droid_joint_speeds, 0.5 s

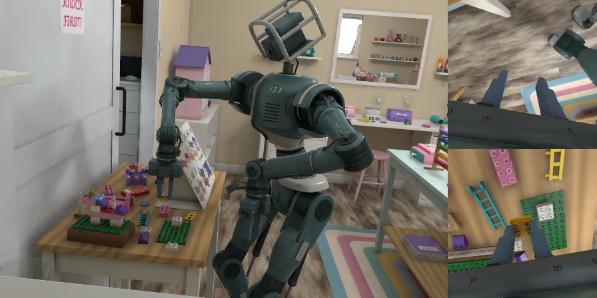R joints 93 9 -116 78 -81 66 10, 485 -17 110, 0 -1 -100, -84 54 0, 25. L joints 69 66 -105 128 -120 70 4, 299 255 58, 0 1 -100, -90 -43 -1, 44. Torso joints 421. Base. Camera 1039 1290 638, -49 -83 -24, -87 49 8

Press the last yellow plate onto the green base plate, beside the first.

[-0.25, -0.46, 0.01, -0.54, -0.02, 0.00, -0.02, 1.00, 0.00, 0.00, 0.00, 0.00, 0.00, 0.00, 0.00, 0.60, 0.000, 0.000, 0.000, 0.000]
